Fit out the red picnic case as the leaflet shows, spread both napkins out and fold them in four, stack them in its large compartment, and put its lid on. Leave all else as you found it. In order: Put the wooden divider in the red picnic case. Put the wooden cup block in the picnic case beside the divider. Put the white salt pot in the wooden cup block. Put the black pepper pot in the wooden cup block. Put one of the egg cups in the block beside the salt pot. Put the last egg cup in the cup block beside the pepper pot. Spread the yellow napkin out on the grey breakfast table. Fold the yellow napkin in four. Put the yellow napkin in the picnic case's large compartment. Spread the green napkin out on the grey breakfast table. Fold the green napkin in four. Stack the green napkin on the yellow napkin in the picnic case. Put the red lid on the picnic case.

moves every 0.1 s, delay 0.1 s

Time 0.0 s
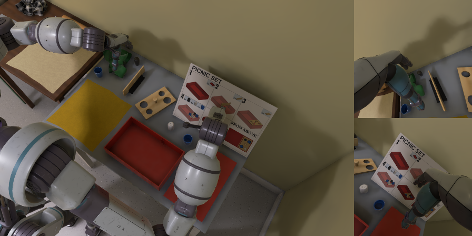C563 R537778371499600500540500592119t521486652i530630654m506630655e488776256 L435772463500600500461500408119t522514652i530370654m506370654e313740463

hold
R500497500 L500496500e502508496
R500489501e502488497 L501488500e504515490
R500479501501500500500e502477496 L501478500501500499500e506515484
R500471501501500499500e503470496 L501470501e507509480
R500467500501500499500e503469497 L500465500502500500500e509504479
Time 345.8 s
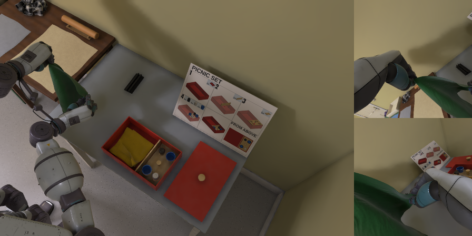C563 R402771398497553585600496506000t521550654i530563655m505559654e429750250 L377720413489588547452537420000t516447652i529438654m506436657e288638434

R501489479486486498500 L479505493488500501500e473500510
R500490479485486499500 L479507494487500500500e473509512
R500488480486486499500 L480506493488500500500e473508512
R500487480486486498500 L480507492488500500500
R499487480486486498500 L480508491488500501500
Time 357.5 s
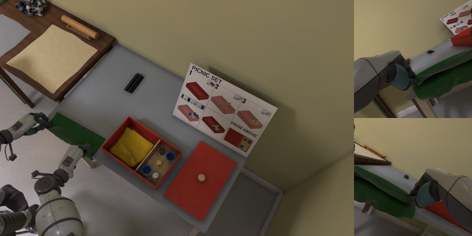C563 R394816356524581553544442569000t521549654i530561655m507558654e426738220 L343815390538581544456558431000t516448652i529440654m506437656e235749425

L497506495
L500500500501500499500
hold
hold
L500500500
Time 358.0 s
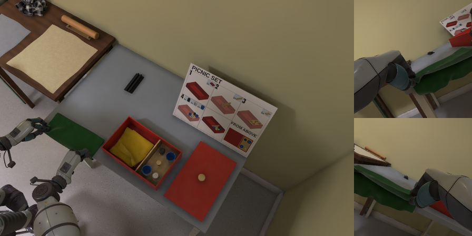C563 R393818354525580555543440568000t521549654i530561655m507558654e425739220 L342817388540579546457560433000t516449652i529440654m506437656e234752423

Ri499480491
Rt503523490i499491496m499499497 Lt507485494i500504498m500502496
R500500500t502503497i500504499m499512500 Lt506512501i501482502m499483500
Rt501487500i501517500m499518501 Lt505529501i501463501m500468499
Rt502484500i501518500m500515501 Lt507536503i501464501m500465500
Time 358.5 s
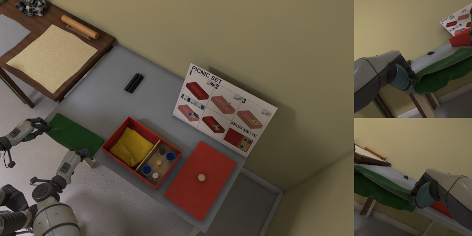C563 R393818354525580555543440568000t520549652i529566655m506565653e425739220 L342817388540579546457560433001t518451652i529432655m506428655e234752423

Rt501484501i500517500m500515501 Lt502530501i500478499m500479499
Rt500493500i500507500m500508501 Lt500515500i500489499m500490499
Rt500499500i500501500 Lt499505499
hold
hold
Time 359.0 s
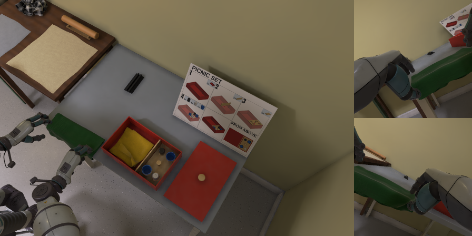C563 R393818354525580555543440568028t521534653i530582655m506582655e425739220 L342817388540579546457560433066t521485653i530399655m506399654e234752423

hold
hold
hold
hold
hold
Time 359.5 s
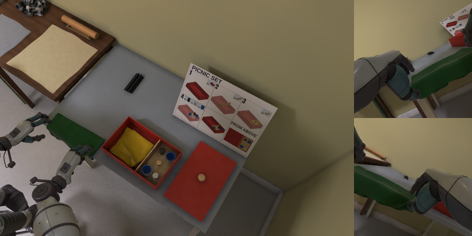C563 R393818354525580555543440568027t522534653i530581655m506582655e425739220 L342817388540579546457560433067t521485653i530399655m506398654e234752423

R500499500
L500499500
hold
R500499499 L499499500
R497495492 L493495494e489504495
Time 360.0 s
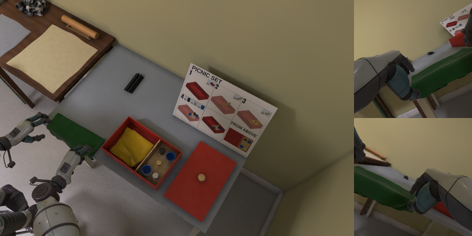C563 R393818354525580555543440568027t522534653i530581655m506582655e425739220 L342817388540579546457560433067t521485653i530399655m506398654e233752423

R494490484 L487489486e480509489
R494485479499499499500 L486482477501500500500e481514485
R497481479497497499500 L491476471502500500500e485521479
R507477483494492500500 L504473464505500501500e493534467
R516474488490488500500 L518472459507499502500e503546454
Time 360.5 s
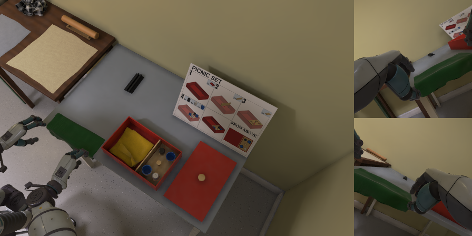C563 R391811346524581553541442570027t522535653i530581655m506582655e430727215 L337809378539579547456561434067t521485653i530399655m506398654e226760414

R522472491488486499500 L535479460507495501500e519557439
R522472492487486499500 L548489466504491500500e530561425
R522474494487486500500 L556499472502488499500e536558415
R523475498487486500500 L558503475502487499500e538550410
R525480502487486500500 L559505477502487499500e541541406
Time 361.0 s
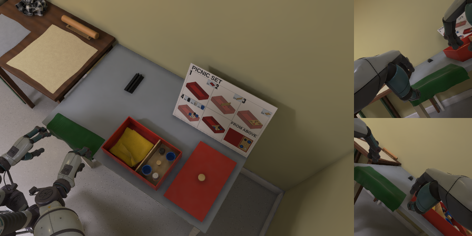C563 R401798341514591540522458588027t522535653i530581655m506582655e439695212 L357802362530576557464565433067t521485653i530398655m506398654e240788377

R526485505487486500500 L558506477502488499500e542531406
R525490509489488500500 L551505481501490498500e543518427
R522494511492490500500 L541504484501492498500e540507450
R519498511493491500500 L535503488501493499500e537502462
R519499513493492500500 L531502489501494499500e535499471
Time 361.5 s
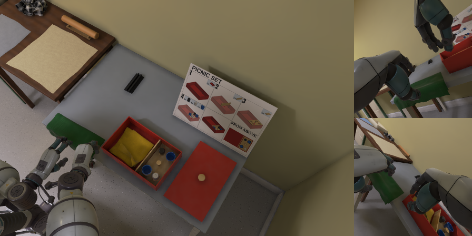C563 R413793344508597525502475597027t522535653i530581655m506582655e440687213 L381805353519575563477566429067t521485653i530398655m506398654e261796344

R519502514493493500500 L524503490500495499500e531497485
R519503515493493500500 L519502492500497499500e527495498
R519504516493492500500 L516502494500497500500e525495502
R521504517492491499500 L511501496e518496501
R523506519491490499500 L505501498
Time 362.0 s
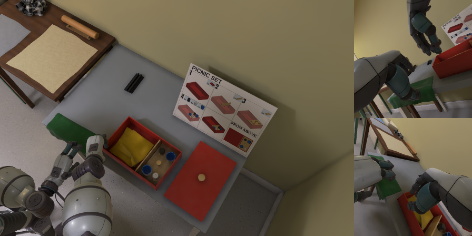C563 R422794351506599514488487598027t522535653i530581655m506582655e442694218 L391806349515574565484567428067t521485653i530398655m506398654e274794341

R526504522490489499500
R529506525488488500500e511525535
R532507528488486500500e511526542
R534507530488486499500
R532506528488487499500
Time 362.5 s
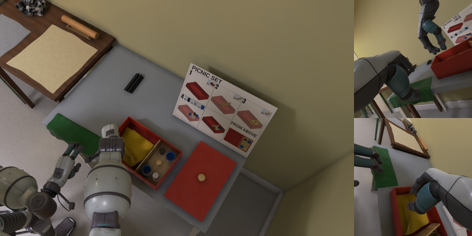C563 R436797363505600497468505594027t522535653i530581655m506582655e447706236 L392806348515574565484567428067t521485653i530398655m506398654e275794341

R525506522489489499500
R518504515492492499500 L500500500
R510501507496496499500
R503500502
hold
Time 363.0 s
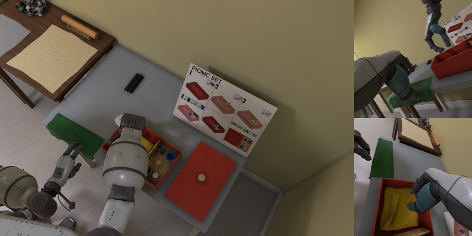C563 R446799371507598484455517587027t522535653i530581655m506582655e448713249 L392806349515574565484567427067t521485653i530398655m506398654e275794341

hold
R500503500
R500512500
R500523499
R499533499
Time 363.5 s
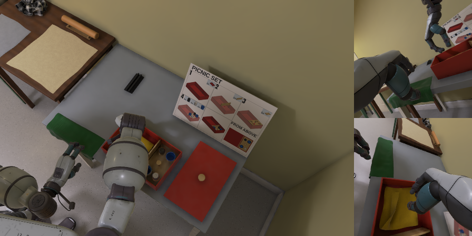C563 R446801371508598484455518587027t522535653i530581655m506582655e448715250 L392806349515574565484567427067t521485653i530398655m506398654e275794341

R499535498
R497531494
R494522490
R490512485
R488504482
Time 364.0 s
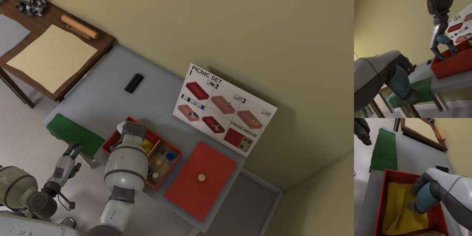C563 R444816368508598484455518588027t522535653i530581655m506582655e446719249 L392806349515574565484567427067t521485653i530398655m506398654e275794341

R487500481e501489484
R488500481
R488499482
R489494484
R493482489
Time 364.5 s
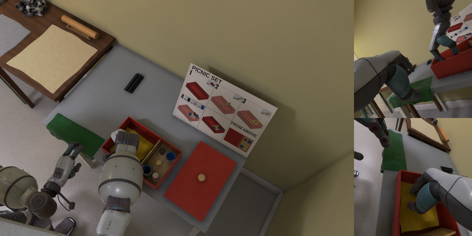C563 R438816359508598485455518588027t522535653i530581655m506582655e446714241 L392806349515574565484567427067t521485653i530398655m506398654e275794341

R497472495
R500467500
R500473501
R500484501
hold
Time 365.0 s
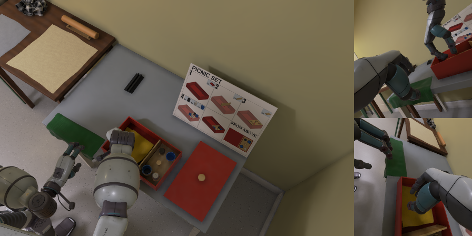C563 R437803357508598485455517588027t522535653i530581655m506582655e447708237 L392806349515574565484567427067t521485653i530398655m506398654e275794341

hold
R501500500
hold
hold
R500495500501503502500t500498500i500502500m500501500 L499508500504500499500t500501500i500499500m500499500
R501490500503507504500t500495500i500505500m500505500 L499518499509500498500t500502500i500498500m500498500
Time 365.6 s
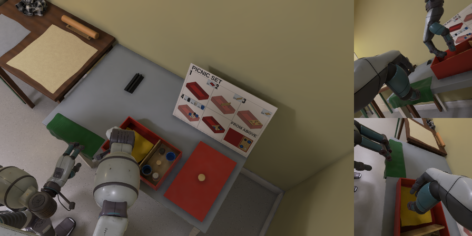C563 R437802357507599485456517588027t522534653i530582655m506582655e447708237 L392806349515573566484568428067t521485653i530398655m506398654e275794341

R502483500504512506500t500492500i500508500m500507500 L499529499515500497500
R503480500505515507500 L499533498518500495500e506498501
R503477500505516508500 L499537499520500495500e508498495
R503478500505516509500 L499536500519500495500e507499484
R502478500505517509500 L500532502516500496500e508500482
